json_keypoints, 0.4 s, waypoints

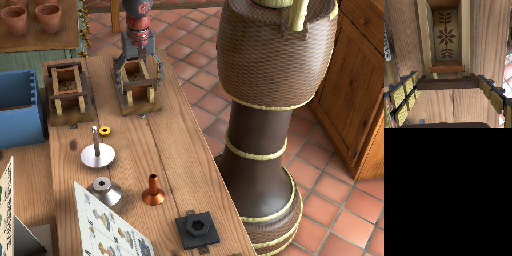R 424 302 91, 0 -1 -100, -93 -38 0, 107. Base. Camera 182 1433 941, 5 -75 -66, -99 -11 5
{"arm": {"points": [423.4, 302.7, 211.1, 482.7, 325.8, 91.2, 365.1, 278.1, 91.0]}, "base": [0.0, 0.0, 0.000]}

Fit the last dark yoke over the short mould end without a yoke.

{"arm": {"points": [423.7, 302.4, 195.5, 478.3, 323.4, 75.7, 370.4, 280.5, 75.3]}, "base": [0.1, 0.3, -0.001]}
